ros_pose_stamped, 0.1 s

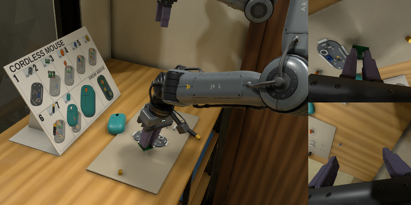R 500 -207 286, 3 13 -99, 54 -83 -10, 94. L 355 237 56, 27 -2 -96, 50 86 12, 17. Base. Camera 67 952 646, 31 -80 -51, -92 -39 5
right_pose: {position: {x: 0.5003, y: -0.2068, z: 0.2864}, orientation: {x: -0.957, y: -0.281, z: -0.033, w: 0.059}}
right_gripper: {position: 0.0940}
left_pose: {position: {x: 0.3547, y: 0.2374, z: 0.0560}, orientation: {x: 0.264, y: 0.955, z: 0.026, w: 0.132}}
left_gripper: {position: 0.0169}
base: {forward: 0.0000, left: 0.0000, turn_left: 0.000}

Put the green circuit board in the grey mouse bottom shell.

right_pose: {position: {x: 0.5004, y: -0.2070, z: 0.2865}, orientation: {x: -0.957, y: -0.281, z: -0.033, w: 0.059}}
left_pose: {position: {x: 0.3599, y: 0.2279, z: 0.0557}, orientation: {x: 0.414, y: 0.896, z: 0.055, w: 0.150}}
left_gripper: {position: 0.0130}
base: {forward: -0.0003, left: 0.0003, turn_left: 0.000}
